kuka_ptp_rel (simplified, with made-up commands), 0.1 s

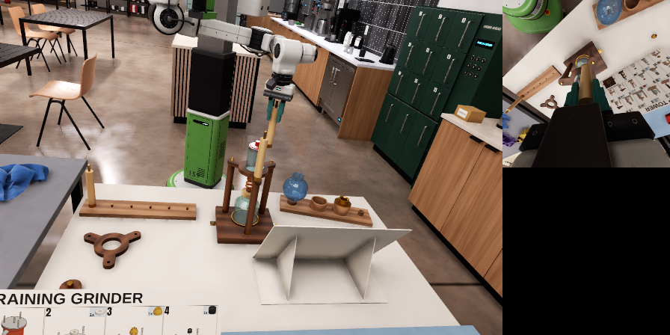R joints -135 83 87 95 -83 -94 -145, 366 478 433, 0 -1 -100, -9 100 -1, 25. Torso joints 602. Base. Camera 1464 766 818, -85 -26 -47, -37 92 15

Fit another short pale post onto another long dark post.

PTP_REL {A1 -0.07, A2 -0.51, A3 0.30, A4 -0.12, A5 0.66, A6 0.51, A7 -0.22}
GRIP(0.5)
